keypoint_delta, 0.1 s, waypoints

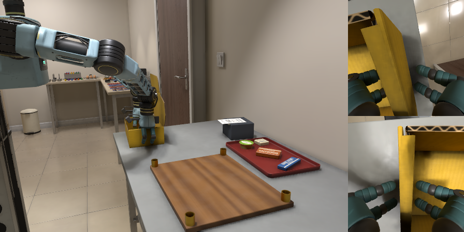R -136 391 1099, -7 100 -2, -26 0 97, 32, tips 19 -24 109, 19 24 109, -19 23 109, -19 -24 109. L -194 402 1318, -4 100 -1, -4 1 100, 30, tips 19 24 109, 19 -23 109, -19 -23 109, -19 23 109. Base. Camera 401, -1 24 97, 100 4 0

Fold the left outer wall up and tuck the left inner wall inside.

R501501502501500494498501503t500500500i500501500m500500500r500499500 L503492503484499504503501497t500501500i500499500m500499500r500501500 B500500501
